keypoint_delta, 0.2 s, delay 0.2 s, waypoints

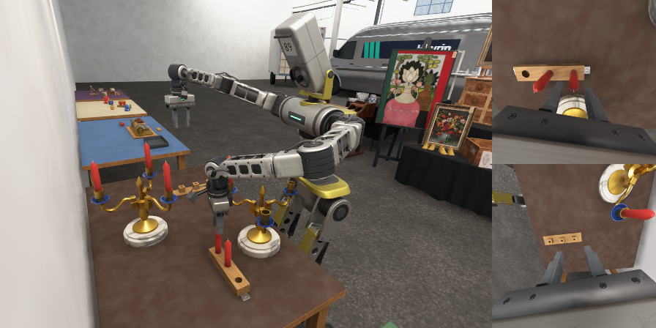R -263 284 1096, 1 100 0, -78 1 -62, 40. L -73 523 718, 0 100 0, -30 0 95, 41. Base. Camera 1418, 1 38 92, 100 -4 0

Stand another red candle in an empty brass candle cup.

R500500500 L500547500 B501500500
